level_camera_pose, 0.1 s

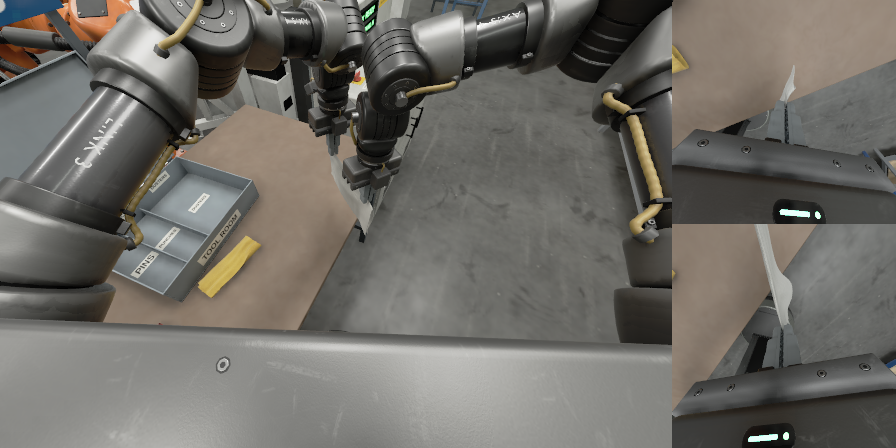R 71 429 345, 0 100 1, 90 0 44, 2. L -8 430 512, -1 100 0, 90 1 44, 2. Base. Head 2 58. Camera 1494, 0 85 53, 100 0 0
R518607336500600501590500544002 L498607378499600500590501544002 B500500500 E500500

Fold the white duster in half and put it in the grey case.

R518607337500600500590499544000 L497608379499600500590501544000 B542502565 E501500
